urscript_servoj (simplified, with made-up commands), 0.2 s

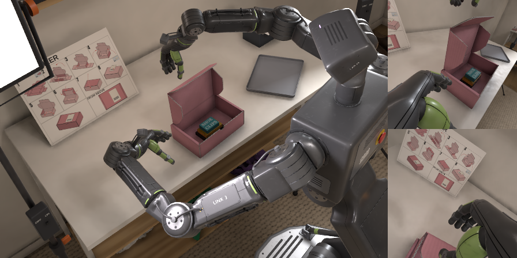R joints 102 2 -83 58 75 -81 65, 603 60 1084, -14 17 -98, 99 -8 -15, 47, tips 15 16 124, 21 78 126, 4 78 125, -12 78 121, -27 80 110. L joints 46 45 -34 71 110 -83 -13, 493 224 921, -47 -56 -68, -77 64 1, 96, tips 16 12 123, 21 -106 124, 4 -106 126, -13 -107 122, -28 -104 102. Torso joints 400. Base. Camera -294 837 2017, 51 -48 -72, -74 -67 -9
right: servoj([1.7730, 0.0350, -1.4565, 1.0091, 1.3096, -1.4173, 1.1292])
right: rq_move(131)
right: set_thumb([0.015, 0.016, 0.124])
right: set_index([0.021, 0.078, 0.126])
right: set_middle([0.004, 0.078, 0.125])
right: set_ring([-0.012, 0.078, 0.121])
right: set_little([-0.027, 0.080, 0.110])
left: servoj([0.8076, 0.7835, -0.5934, 1.2464, 1.9142, -1.4468, -0.2356])
left: rq_move(0)
left: set_thumb([0.016, 0.012, 0.123])
left: set_index([0.021, -0.106, 0.124])
left: set_middle([0.004, -0.106, 0.126])
left: set_ring([-0.013, -0.107, 0.122])
left: set_little([-0.028, -0.104, 0.102])
set_torso([0.400])
set_base([0.000, 0.000, 0.0000])

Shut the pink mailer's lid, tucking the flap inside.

right: servoj([1.7571, 0.0012, -1.4603, 0.8968, 1.3223, -1.3744, 1.0664])
right: set_thumb([0.015, 0.015, 0.124])
right: set_ring([-0.012, 0.079, 0.121])
left: servoj([0.8061, 0.7852, -0.5925, 1.2498, 1.9153, -1.4463, -0.2338])
left: set_middle([0.004, -0.106, 0.125])
left: set_ring([-0.012, -0.107, 0.122])
left: set_little([-0.028, -0.105, 0.102])
set_base([0.000, 0.000, 0.0001])
